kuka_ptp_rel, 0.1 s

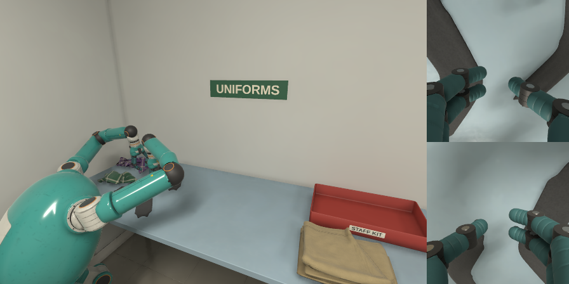R joints 136 55 -68 109 102 -100 -87, 471 -57 152, 18 -1 -98, -97 13 -18, 23, tips 0 -20 144, 12 21 146, -12 20 146. L joints 129 79 -64 118 -75 99 74, 473 191 150, 18 0 -98, 98 6 18, 25, tips 0 21 145, 12 -21 146, -12 -21 146. Torso joints 303. Base. Camera -22 -1111 735, 60 74 -32, 77 -64 -3

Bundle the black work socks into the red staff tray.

R: PTP_REL {A1 0.03, A2 -2.05, A3 -0.57, A4 -3.57, A5 -0.15, A6 -0.37, A7 -0.01}
R: GRIP(29.9)
L: PTP_REL {A1 -1.00, A2 0.90, A3 -0.13, A4 -3.00, A5 -0.18, A6 0.41, A7 -3.13}
L: GRIP(29.6)
